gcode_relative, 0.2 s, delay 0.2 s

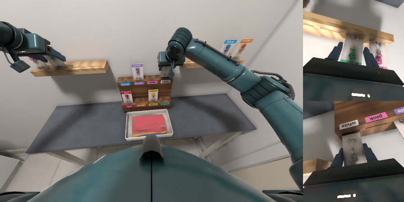R 598 -78 263, 60 7 -79, -11 99 1, 55. L 519 408 351, 66 7 -75, -11 99 -1, 63. Base. Head 0 48. Camera 108 0 544, 67 0 -74, 0 -100 0

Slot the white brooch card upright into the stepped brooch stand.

T1 G91 G1 X0.0 Y0.0 Z0.0 A0.0 B0.0 C0.0 S51.9
